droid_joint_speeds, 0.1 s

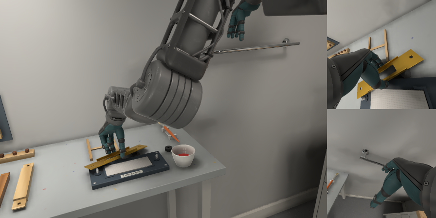R joints 99 29 -104 132 -127 91 -57, 408 -24 394, 6 12 -99, 97 -24 3, 96, tips 15 -12 123, 21 106 124, 4 106 125, -13 107 122. L joints -20 30 7 96 16 -58 27, 359 475 33, -24 -3 -97, -87 -44 23, 45, tips 15 -16 124, 23 -76 125, 6 -76 126, -10 -41 59. Torso joints 605. Camera -428 551 477, 89 -29 -35, -33 -94 -5

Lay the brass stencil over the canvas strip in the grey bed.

[0.00, 0.00, 0.00, 0.01, 0.00, 0.00, 0.00, 0.00, 0.000, 0.000, 0.000, 0.000, 0.000, 0.000, 0.000, 0.000, 0.000, 0.000, 0.000, 0.000, -0.47, 0.18, 0.21, 0.43, 0.41, 0.31, -0.32, 0.68, 0.000, 0.000, 0.000, 0.000, 0.000, 0.000, 0.000, 0.000, 0.000, 0.000, 0.000, 0.000, 0.000]
